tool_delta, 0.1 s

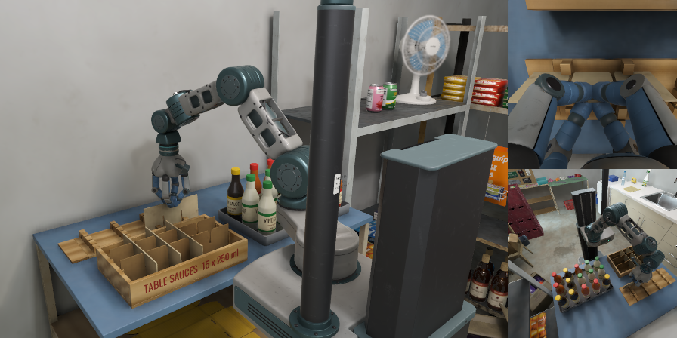R -252 521 1210, 0 100 0, -100 0 9, 2, tips 0 -10 155, 10 0 155, 0 11 156, -11 0 156. Base. Camera 613, 0 32 95, 100 -1 0

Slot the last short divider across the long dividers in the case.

R502499474500500500499t500526480i461500467m500461466r540500465 B500500500
